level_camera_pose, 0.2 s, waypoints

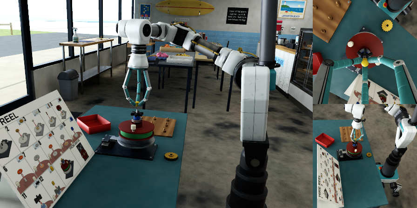R -63 324 1051, 0 100 0, -5 0 -100, 11, tips 0 -12 198, 11 6 198, -9 6 198. Base. Camera 540, 1 29 96, 100 -5 0
R484581513500600500495500400011t500500500i500500500m500500500 B500500500

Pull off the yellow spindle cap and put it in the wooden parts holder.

R484581513500600500495500400021t500522492i472482486m527485486
